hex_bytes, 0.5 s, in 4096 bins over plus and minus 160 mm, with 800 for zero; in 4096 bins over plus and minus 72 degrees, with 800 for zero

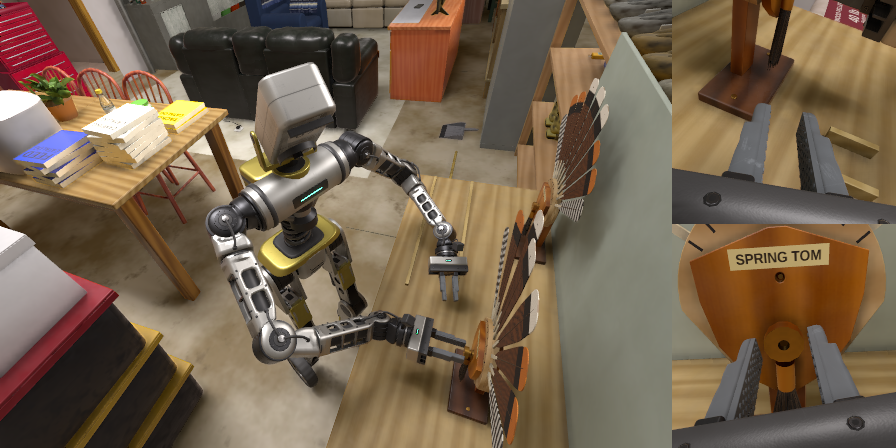R 222 825 344, 93 0 -37, -36 -18 -92, 36. L 251 881 530, -10 34 -93, -99 0 10, 22. Base. Camera 1015, -7 71 70, 99 10 0

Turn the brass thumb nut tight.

7FE8047FF8097FD4C8ABC800800800800800800CDA800800800
